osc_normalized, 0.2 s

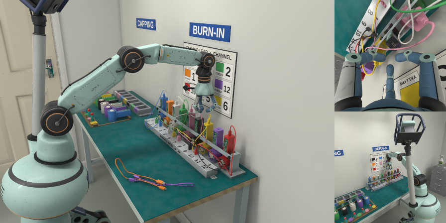R 614 -98 202, 0 -3 -100, 98 21 -1, 23, tips 0 -20 132, 17 10 132, -17 9 133. Base. Camera -134 -1077 683, 45 81 -37, 87 -49 -1

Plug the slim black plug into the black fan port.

[-0.078, -0.025, 0.106, 0.000, 0.001, -0.028, 0.78, 0.000, 0.018, -0.011, -0.032, -0.019, -0.018, 0.030, -0.019, -0.019, 0.000, 0.000, 0.000]
